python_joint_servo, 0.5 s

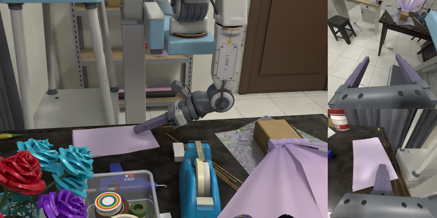R joints 86 65 118 -79 64 3, 86 -488 16, -89 13 -43, 14 99 0, 0. L joints 23 29 145 71 56 23, 543 90 149, 12 -81 -58, -93 -30 22, 80. Torso joints 704. Camera 51 -1257 486, 12 88 -47, 99 -13 1
right.servo_j([1.503, 1.126, 2.059, -1.381, 1.117, 0.045])
right.gripper.move(0.000)
left.servo_j([0.410, 0.498, 2.537, 1.241, 0.986, 0.395])
left.gripper.move(0.080)
torso.move(0.704)

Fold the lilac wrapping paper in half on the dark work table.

right.servo_j([1.506, 0.978, 2.139, -1.352, 1.127, -0.028])
left.servo_j([0.409, 0.496, 2.538, 1.240, 0.986, 0.396])
